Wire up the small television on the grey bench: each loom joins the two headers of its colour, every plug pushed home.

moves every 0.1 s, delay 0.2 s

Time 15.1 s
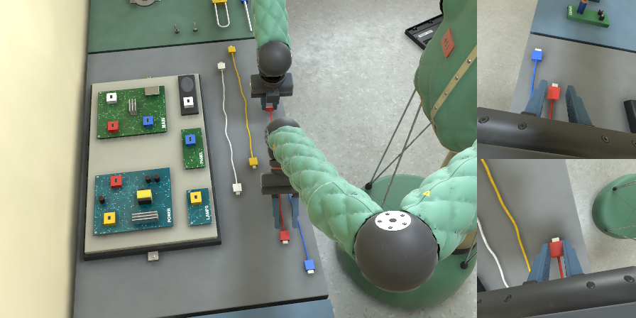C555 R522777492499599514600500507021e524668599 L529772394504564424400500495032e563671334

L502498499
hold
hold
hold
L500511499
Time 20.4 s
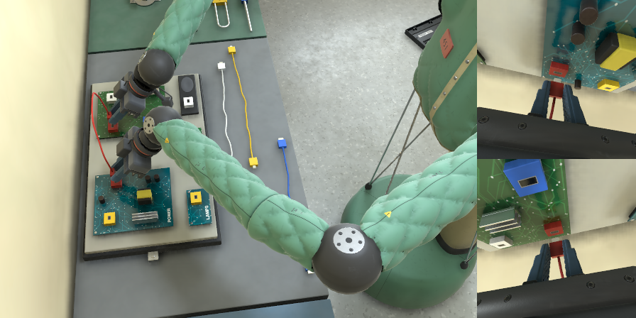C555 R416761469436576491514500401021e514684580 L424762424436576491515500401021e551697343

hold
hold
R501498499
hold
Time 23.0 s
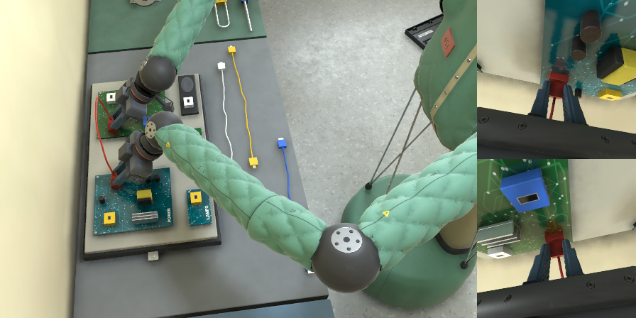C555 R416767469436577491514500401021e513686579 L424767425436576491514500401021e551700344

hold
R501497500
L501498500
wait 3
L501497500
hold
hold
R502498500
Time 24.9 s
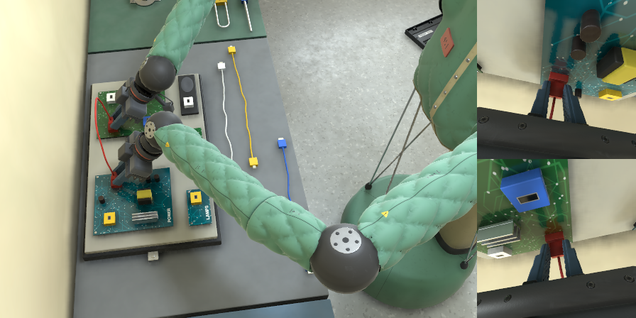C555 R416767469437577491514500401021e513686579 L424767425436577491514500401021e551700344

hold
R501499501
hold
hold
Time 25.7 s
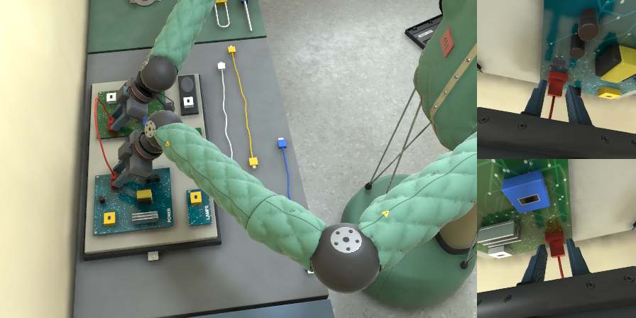C555 R417766469436576491514500401032e513686579 L425766424437577490514499401032e551699344

R544486503508493494500e503485504 L538488481495506494500e516489481
R553492502511491491500e503485503 L543492473494507492500e521488476
R559495503513489489500e503485502 L547496467493508490500e524490473
R564498504515487488500e503485500 L551498464492509489500e527491472
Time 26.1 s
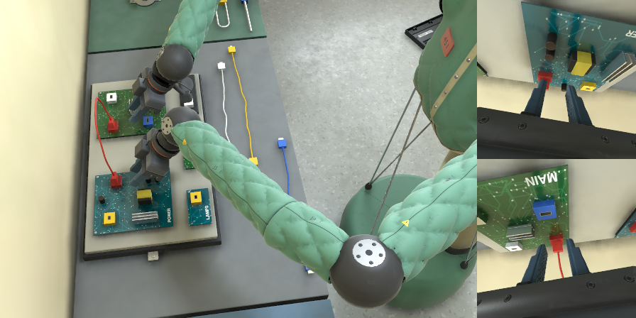C555 R435759470443582494524509403032e516677585 L442759417441580490507493401032e560693332

R568498505516486487500e502484497 L554498462491510488500e531491471
R571498504517485486500e501484491 L557497460490511487500e531491471
R568498502518484485500e498485484 L556497460490511487500e532492474
R563501500519483484500e495488477 L557499460489511486500e533493476
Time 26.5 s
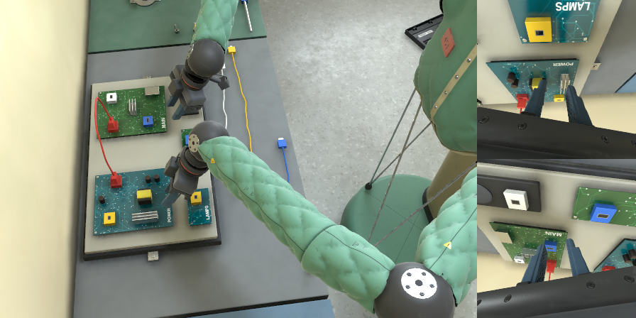C555 R464758473459591504546525415032e519667587 L465758401454588487490480403032e576687318

R558502498520483484500e493490470 L558499458488513484500e533493478
R552502496520483484500e491494465 L558500459487514483500e531494480
R547502495520483484500e490496460 L559500459486515482500e530494483
R541503494520483484500e490498457 L556500461485516480500e525494487
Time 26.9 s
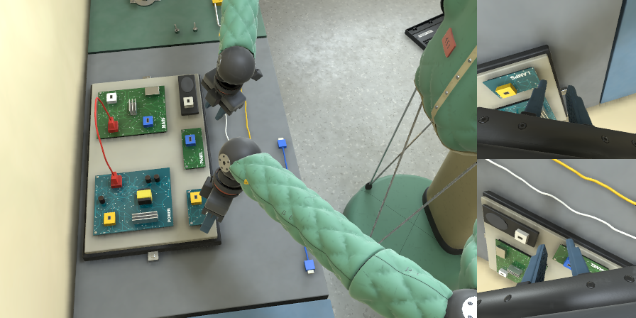C555 R489759472476594523572534439032e517661577 L490758384470593479466469411032e593683307

R538504493520483484500e490501453 L554500462484517479500e521496489
R533504491519483485500 L549501466484517480500e516497492
R532504491520483484500 L547501468484518479500e513497494
R532506491520483484500 L544501470484518479500e510496496
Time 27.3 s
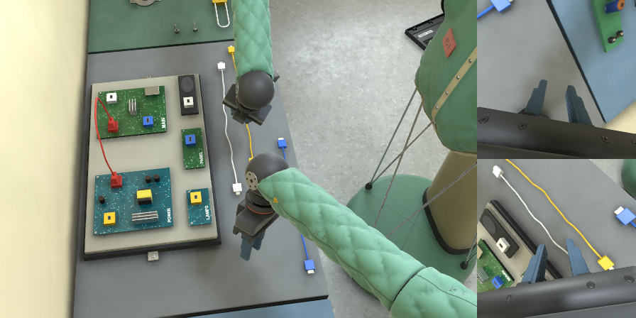C555 R505761469487588546591529470032e515659559 L513759368490593464436466431032e606681301

R534508491519483485500 L541501472484517479500
R536512491518484486500e496512446 L538501474484517480500
R537516493517485487500e502500438 L537500474484517480500
R532518496513489490500e503502449 L536500475484517481500
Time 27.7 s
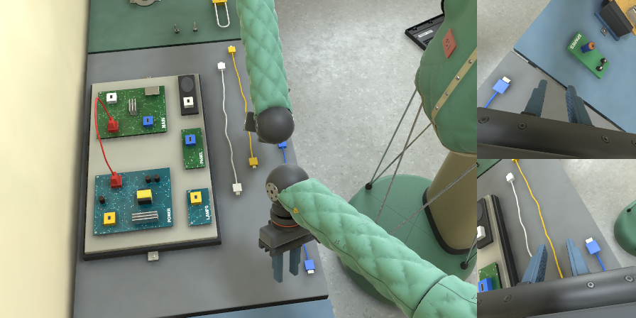C555 R520765465491573567599512501032e513662537 L531761356505583444412477458032e612680298

R525517498508493494500e501511466 L534500476485516482500
R513510500503497497500e499513484 L526499482488512485500
R504502501501499499500 L519498488491509489500
R500499502 L510498495495505494500
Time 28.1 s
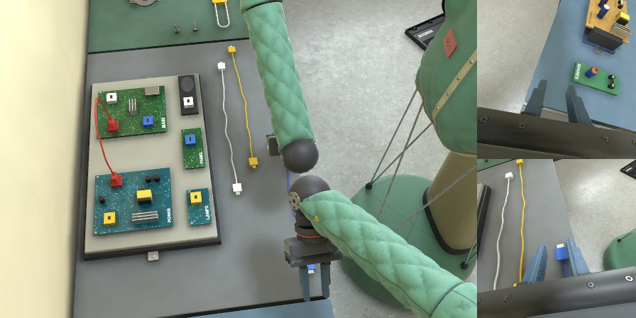C555 R530772463489564576599501514032e515663522 L545761345510568427402495482032e617680297

hold
hold
hold
hold
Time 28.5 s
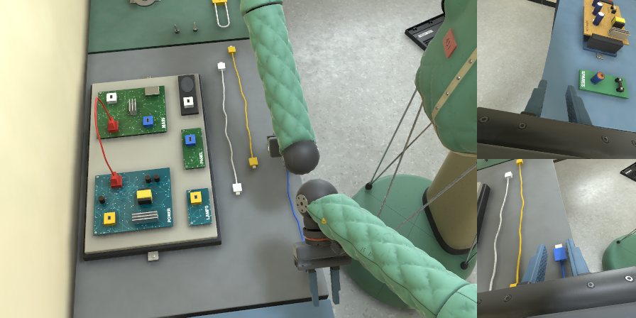C555 R530772463489564576599500514032e515663522 L547761344510564424401500487032e618680296

hold
R502498502 L501497502
hold
R501499502 L501498502
hold
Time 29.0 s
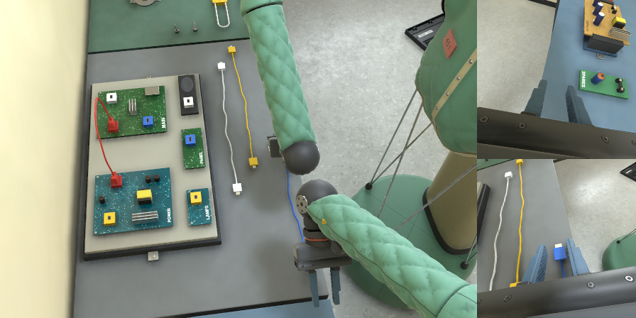C555 R530772463489564576599500514032e515663522 L547761344510564424401500487032e618680296

hold
R500511501
R500522501499499500500
R500520501
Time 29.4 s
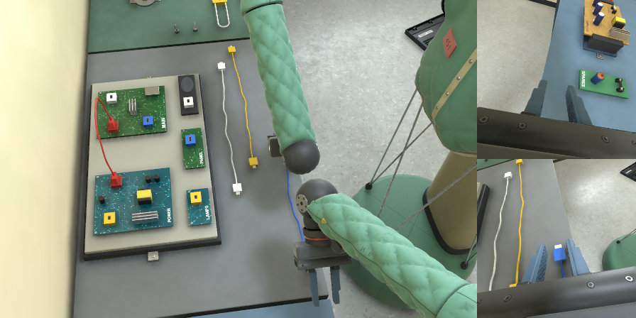C555 R530773464489564576599500514032e514664522 L547761344510564424401500487032e618680296

R501512501
R501506501500500500500
hold
hold
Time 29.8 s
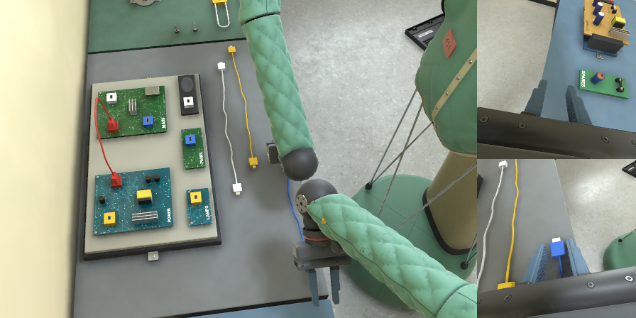C555 R530781464489564576599500515032e513669521 L547761344510564424401500487032e618680296

hold
R501498501500500500468
hold
hold
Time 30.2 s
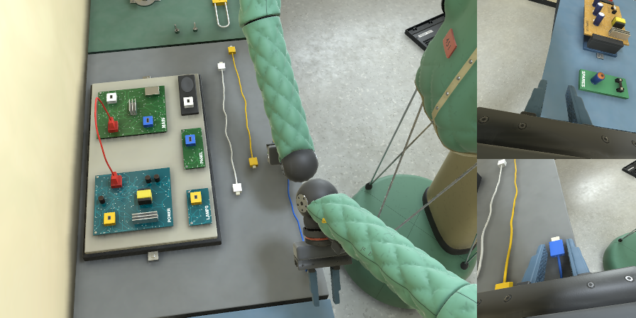C555 R530781464489564576599500515026e513669521 L547761344510564424401500487032e618680296

hold
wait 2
R501498501494500499500
R501497500488500499500e497499522 L501499503
R501497500482500498500 L500502512
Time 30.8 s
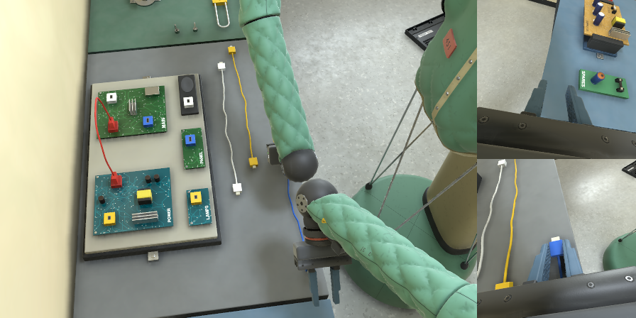C555 R530781463489567574599500515021e513669523 L547761344510564424401500487032e617680296

R501496499479500497500 L498506523
R501495499477500497500 L496511534
R501494498475500497500e499506553 L495514542e452502523
R501494497476500497500e501508552 L496515545e449504526
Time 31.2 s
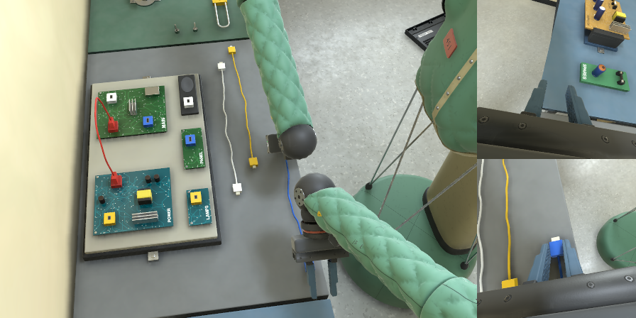C555 R530779463492586551599500515021e511668542 L546764353510564424401500487032e607680300

R501493497478500497500e502512549 L497515544e452507527
R502494498482500498500e503514540 L498512535e462508523
R502494498486500498500e503513531 L498508525
R501496499492500499500 L500503513
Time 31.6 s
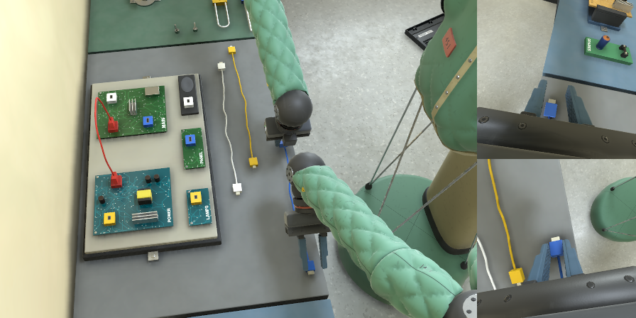C555 R530777461497598520599500515021e512671563 L544771371510564424401500487032e588681310

L501500504
R501499500
hold
hold
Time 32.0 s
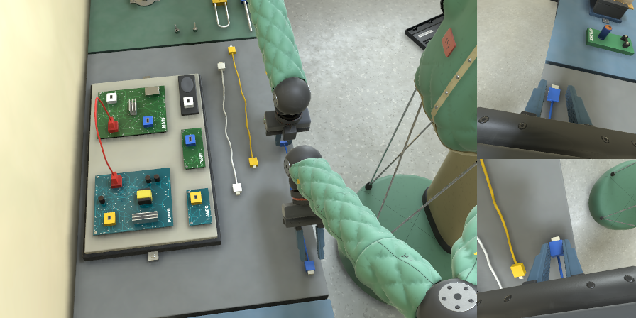C555 R530776461498599513599500515021e513673568 L543772374510564424401500487032e585682312

hold
R501499502
R501500502
L501498501
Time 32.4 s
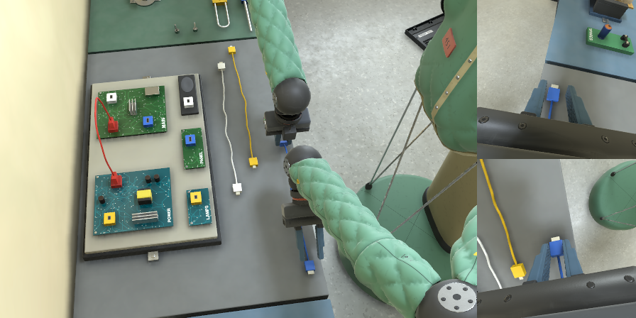C555 R530777461498599513599500515021e513673568 L543772374510564424401500487032e585682312

hold
hold
L501511501
L501522500500501500500
L501521500
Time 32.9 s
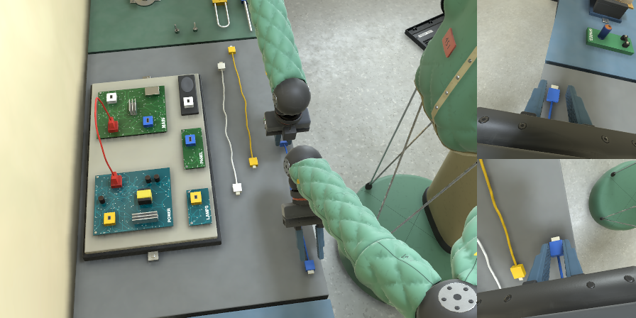C555 R530777461498599514599500515021e513673568 L543773374510564424401500487032e584683313

L500512500
L501505501
R501498501
hold
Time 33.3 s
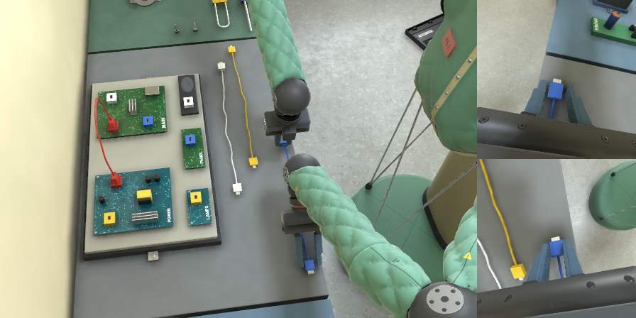C555 R530777461498599514599500515021e513673568 L543781373510564424401500487032e583687313

hold
L501498501500500501468
hold
hold
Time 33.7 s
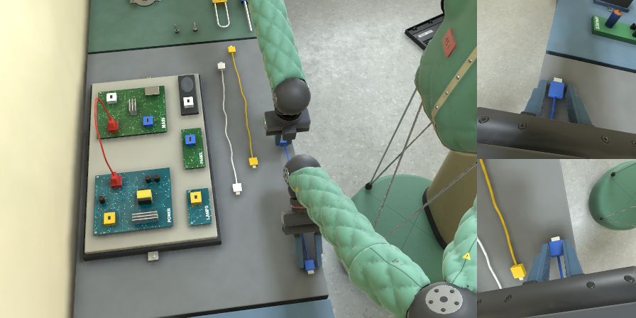C555 R530777461498599514599500515021e513673568 L543781374509564424401500488032e583687313

hold
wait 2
R496493500497506502500 L497492509503496504500
R490487500494511504500 L493484518506492508500
R483482501492516506500 L490476527510489513500e499494501
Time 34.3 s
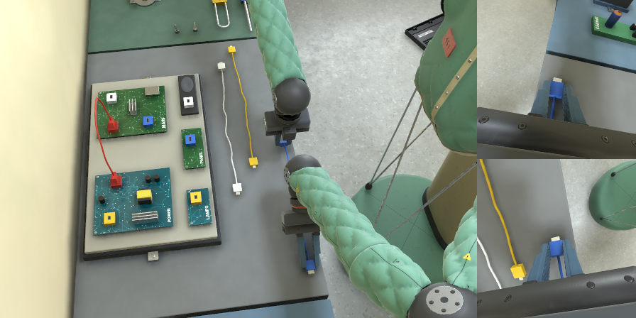C555 R530777461498599513599501514021e513673569 L543781374509565425401499487021e583687313

R478479501490520508500 L487471533513486516500e497482505
R472477503489523509500 L483471536514484518500e494476508
R469481506488523509500 L481475537514484518500e493485508
R465484508488522509500 L478478536515484518500e495496505
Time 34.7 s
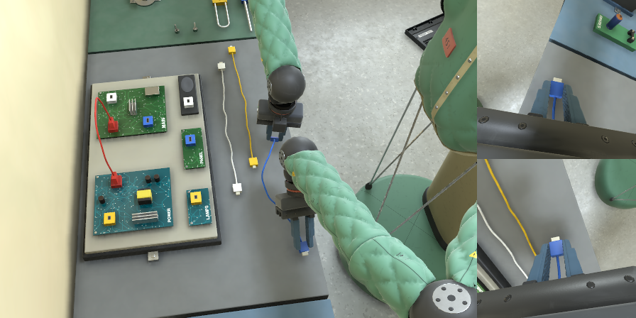C555 R521769461490599502598510486021e516670579 L537770386507578438407482467021e582680315

R463485509489522509500 L477481535515484517500e494502505
R461485511489523510500 L475482536515484518500e492503506
R459486513488523510500 L475483536515484518500e491503507
R458487515488523510500 L474484536515483519500e490504508
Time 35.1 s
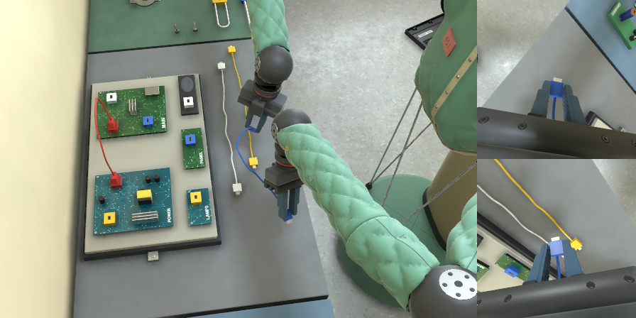C555 R505762464476596490586517452021e520670590 L527762401497590456426469441021e580678316

R457487515488523509500 L473484536514483519500e488509508
R455487514488523509500 L472484536514484519500e486516509
R453489513488523510500 L472486535514485518500
R448491513489523510500e498516502 L470486534515484519500
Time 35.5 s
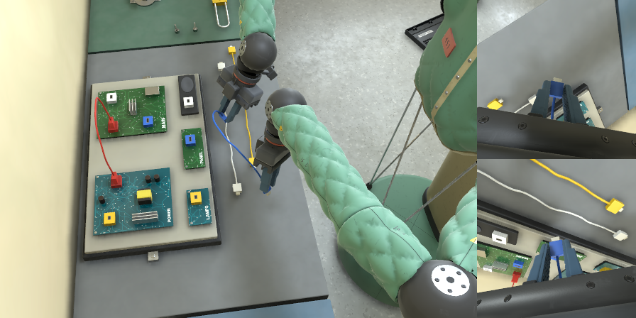C555 R489758469461591485565516425021e522672597 L516756414483594471450466420021e577679318

R443492512489522509500e496513496 L469487534515484519500
R442495508491518507500e493515491 L468489534514484519500
R443500504493514506500e490518485 L466493533514484518500
R448505502495511505500e489517482 L461500531514485518500
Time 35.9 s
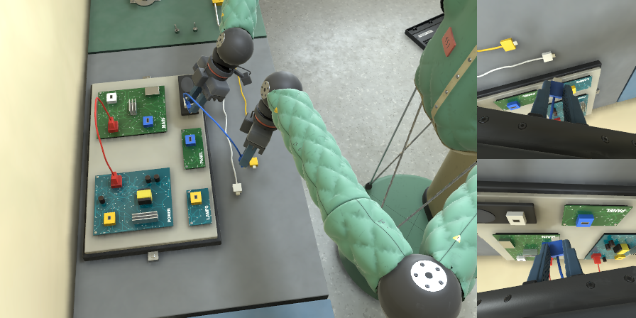C555 R462754474443581487530506405021e522678599 L501750431459590485484477404021e569684324

R456509500496508504500e489516480 L459508527513486517500
R474514499498504503500 L465511520510489513500
R489517499499502502500 L474511513506493510500
R498512500 L487507507503497506500
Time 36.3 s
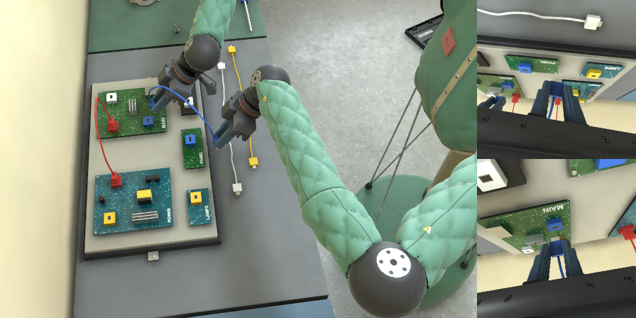C555 R441757474437577490515500401021e519683594 L483751443441580490510495401021e560693333

hold
hold
hold
hold
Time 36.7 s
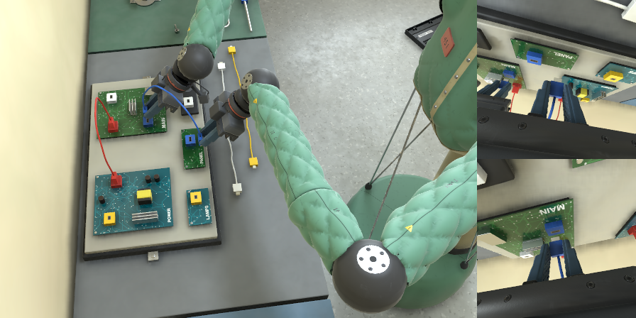C555 R439762474436576491514500401021e518685593 L478754446436576491514500401021e559696334

L500499500
R501499499 L500499499
R501499499 L500499499
hold
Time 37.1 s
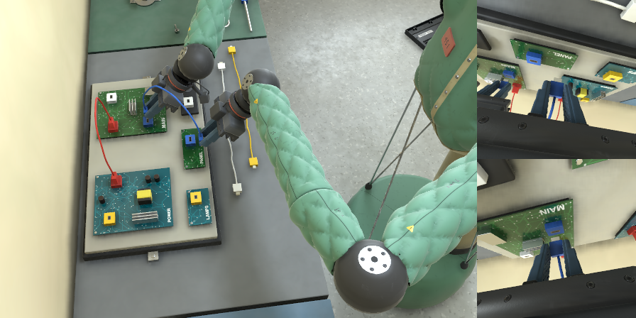C555 R439762474436576491514500401021e518686593 L478754445436576491514500401021e559696334

hold
R501503500
R501508500
R502510500
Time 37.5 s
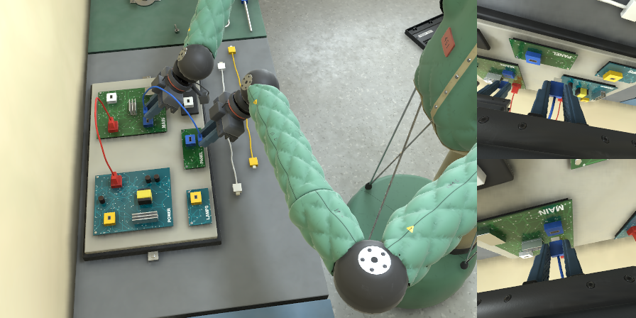C555 R439762474436576491514500401021e518686593 L478754445436576491514500401021e559696334

R502509500
R501509500
R501512500e496509492
R501515500e496507491
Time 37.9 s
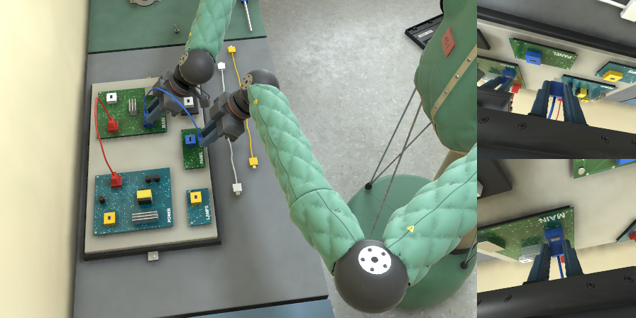C555 R439765473435575490514500401021e518689593 L478754445436576491514500401021e559696334

R501518500e496511492
R501515501
R501513501
R501507501
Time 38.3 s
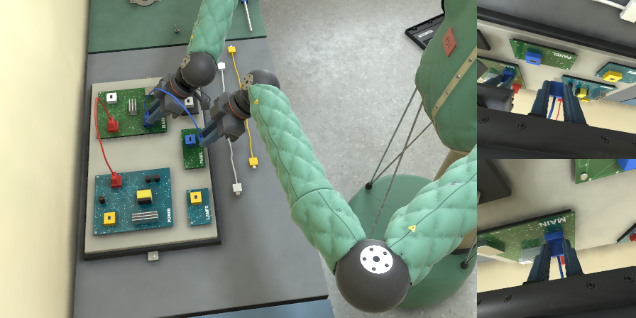C555 R439767473433574490514500401021e517689592 L478754445436576491514500401021e559696334

R501501500
R501499500
hold
hold
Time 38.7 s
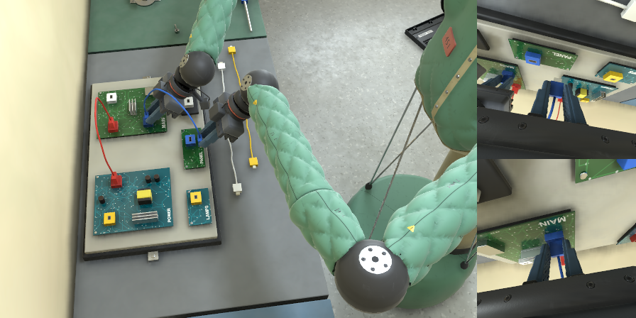C555 R439767473435576491514500401021e517689592 L477754445436576491514500401021e559696334

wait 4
R501498500
hold
hold
hold
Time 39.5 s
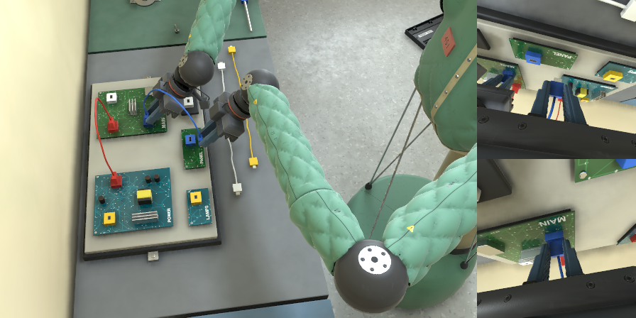C555 R439766473436576491514500401021e518689593 L477754445436576491514500401021e559696334

hold
R502497501
hold
hold
R502497500500500500511
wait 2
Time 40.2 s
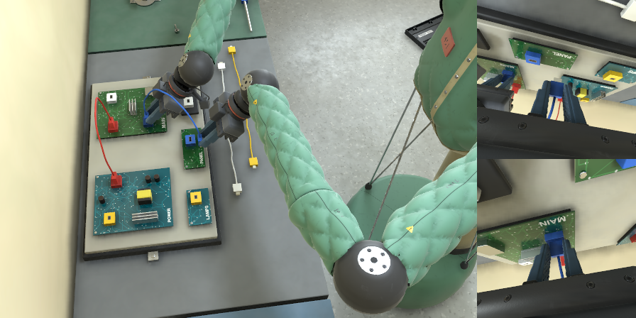C555 R439766473436576491514500401021e518688593 L477754445436576491514500401021e559696334

hold
hold
hold
R502497501
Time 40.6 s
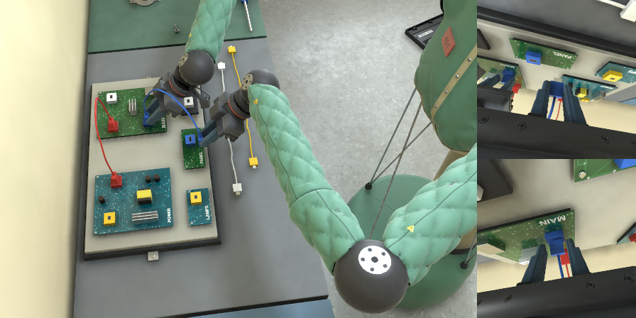C555 R439766473436576491514500401032e518688593 L478754445436576491514500401021e559696334

R509489502e500496499
R517481505501500499500e503490505 L501498502
R523478516503497497500e507486512 L496500509
R526480529507494495500 L490502518
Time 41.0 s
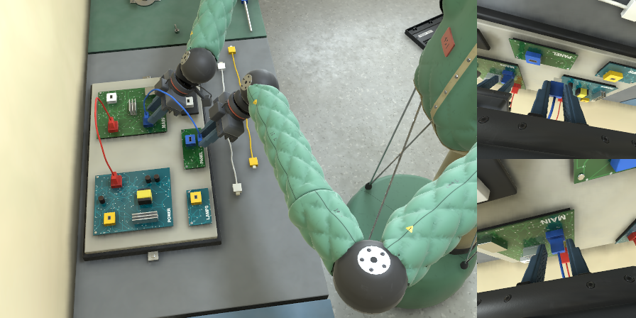C555 R442762475436576491514500401032e519685595 L477754445436576491514500401021e559696334

R527483543510491492500 L484505527
R529487552513488489500 L481509530e476507531
R529492550515487487500 L487513521
R529494546518485485500e515483518 L495515510
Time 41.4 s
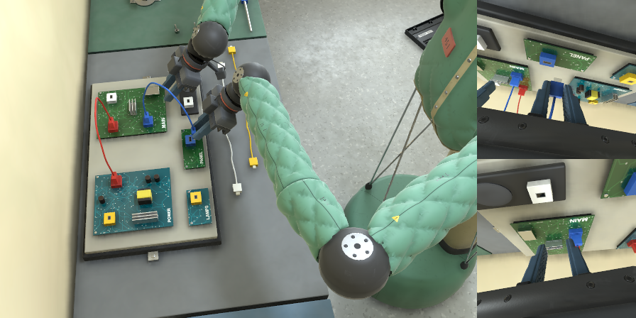C555 R452756488443582494525510404032e524679605 L472756454436576491514500401021e553697341

R527497537519483485500e509485508 L500510501
R523500529519484485500
R522502527520484484500
R520503524519484485500 L501499500
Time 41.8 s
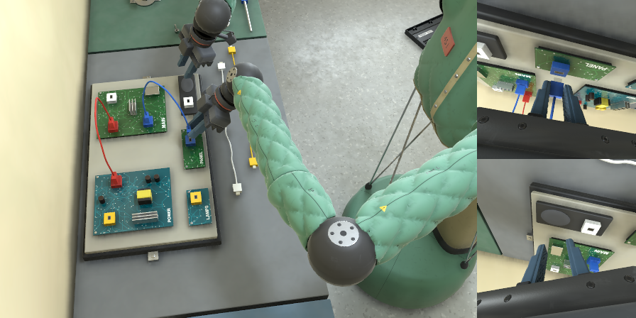C555 R464754509464593508553528420032e533669616 L469761457436576491514500401021e549700346

R519503523519483485500
R518504521519484485500e491492483
R518504518519484485500e489492479
R517503517519484485500e488493477
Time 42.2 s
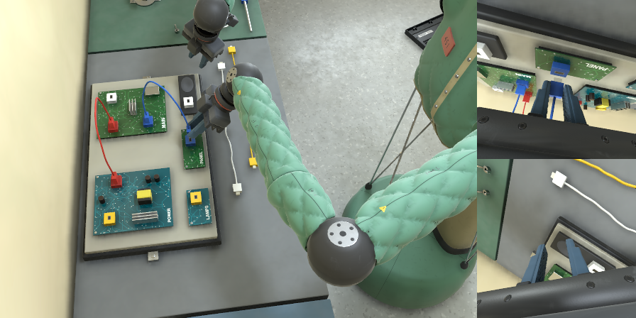C555 R471756518478594525574533442032e533666615 L469762458436576491514500401021e549700347

R517503518520484485500
R516503518519484485500
R515502517519484485500
R515502517519484485500
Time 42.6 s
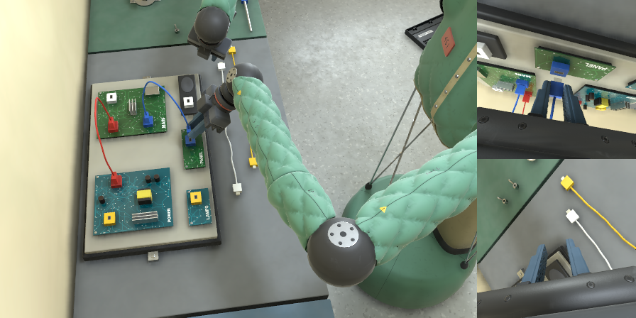C555 R478758527489587548592527472032e531661609 L469762458436576491514500401021e549700346

R514502516517485486500
R513501514516486488500
R511500512514488490500e491497480
R509500509511491492500
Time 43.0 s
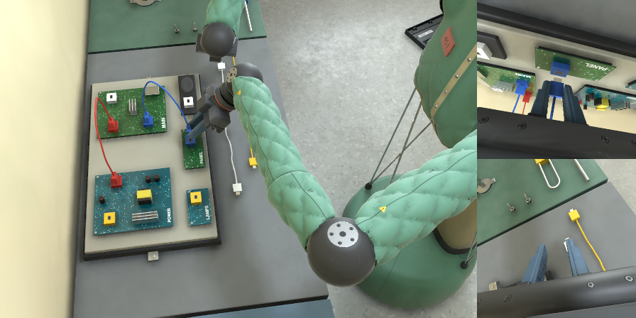C555 R484760534492573568599511500032e528659602 L469762458436576491514500401021e549700346

R505499505506495496500
hold
hold
hold
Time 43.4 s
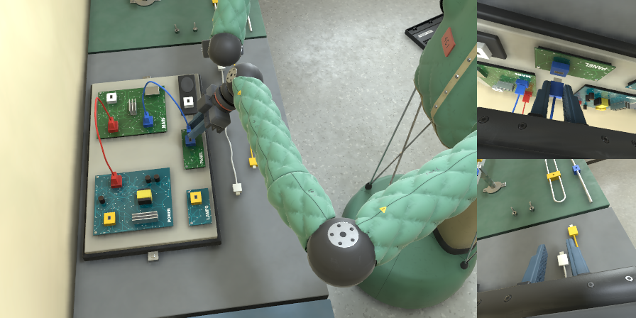C555 R486761538490564576599500512032e526657598 L469762458436576491514500401021e549700346

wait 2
R502499498 L502498499
hold
R501499499
hold
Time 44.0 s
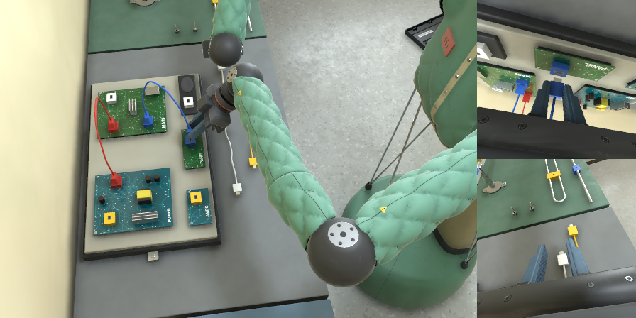C555 R486761537490564576599501512032e526657597 L469761457436576491514500401021e549700346

hold
L502504499
L502508499
L501510499
L501508500
